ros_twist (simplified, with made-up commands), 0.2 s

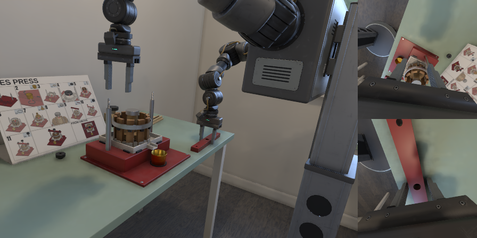R 397 -138 776, 1 0 -100, 99 15 1, 49. L 430 370 1057, 0 0 -100, 93 37 0, 54. Base. Camera -144 824 1174, 58 -77 -27, -78 -62 9

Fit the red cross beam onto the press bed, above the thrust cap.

right_twist: {linear: {x: 0.001, y: 0.000, z: -0.002}, angular: {x: 0.00, y: 0.00, z: 0.00}}
right_gripper: {position: 0.009}
left_twist: {linear: {x: 0.000, y: 0.000, z: 0.000}, angular: {x: 0.00, y: 0.00, z: 0.00}}
left_gripper: {position: 0.054}
cmd_vel: {linear: {x: 0.000, y: 0.000}, angular: {z: 0.00}}
